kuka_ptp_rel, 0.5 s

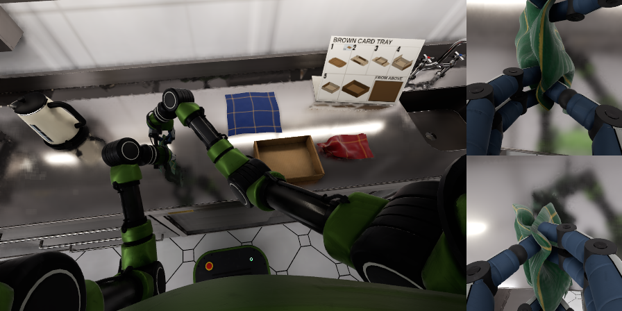R joints -32 36 66 40 -74 123, 594 193 142, 0 14 -99, -6 -99 -14, 0, tips 0 -10 144, 12 3 147, -12 2 145. L joints 4 -3 122 35 -99 84, 509 199 144, 43 11 -90, -6 -99 -15, 0, tips 0 8 144, 12 -9 146, -12 -5 146. Torso joints 760. Base. Camera 99 -8 847, 48 -7 -88, -15 -99 0

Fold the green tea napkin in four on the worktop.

R: PTP_REL {A1 0.48, A2 -0.76, A3 1.95, A4 3.41, A5 0.90, A6 -0.56}
L: PTP_REL {A1 -1.47, A2 0.69, A3 1.84, A4 -4.50, A5 -2.07, A6 0.51}
L: SET_thumb({thumb_x 0.0, thumb_y -2.2, thumb_z -2.1})
L: SET_index({index_x 0.0, index_y 2.1, index_z -1.0})
L: SET_middle({middle_x 0.0, middle_y 2.0, middle_z -2.0})
